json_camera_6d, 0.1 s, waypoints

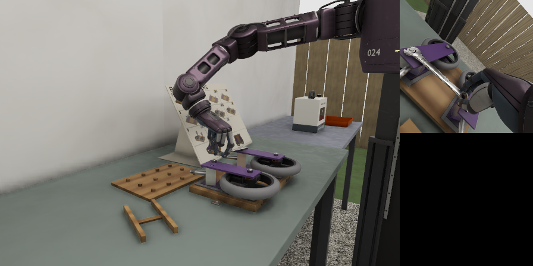R 56 53 763, 2 98 19, 88 7 -47, 12, tips 13 27 104, 20 52 106, 5 52 105, -9 36 47, -18 35 42. Base. Camera 307, 1 -98 -21
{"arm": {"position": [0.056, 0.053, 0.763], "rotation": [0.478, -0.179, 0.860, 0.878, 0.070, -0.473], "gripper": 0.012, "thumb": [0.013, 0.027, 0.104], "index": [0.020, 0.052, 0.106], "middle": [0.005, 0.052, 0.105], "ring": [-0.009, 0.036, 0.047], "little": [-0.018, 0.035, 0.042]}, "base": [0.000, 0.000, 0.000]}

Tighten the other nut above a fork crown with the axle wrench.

{"arm": {"position": [0.050, 0.051, 0.769], "rotation": [0.530, -0.168, 0.831, 0.848, 0.087, -0.523], "gripper": 0.001, "thumb": [0.014, 0.041, 0.099], "index": [0.019, 0.045, 0.102], "middle": [0.005, 0.041, 0.100], "ring": [-0.009, 0.036, 0.047], "little": [-0.018, 0.035, 0.042]}, "base": [0.000, 0.000, 0.000]}
